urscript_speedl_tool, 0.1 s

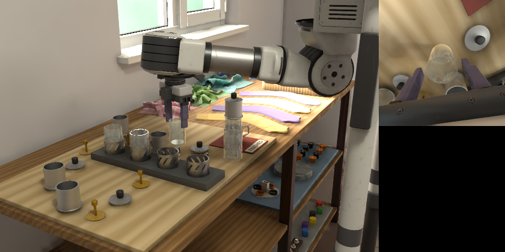R -50 446 1319, 0 100 0, 61 0 -79, 71. Base. Camera 540, -1 33 94, 100 2 0

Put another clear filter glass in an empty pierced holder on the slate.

speedl(in_tool([0.000, 0.002, 0.022, 0.00, 0.00, 0.00]), a=5)
rq_move(145)
set_base([0.000, 0.000, 0.00])
